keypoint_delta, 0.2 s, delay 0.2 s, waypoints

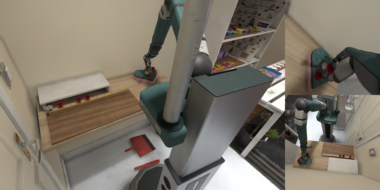R 78 583 1121, 14 99 6, -41 1 91, 18, tips 15 24 124, 16 70 125, 7 44 69. Base. Camera 734, 3 61 79, 100 -6 0

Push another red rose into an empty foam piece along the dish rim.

R545537534498500501506499495t501502500i500498500m500500501
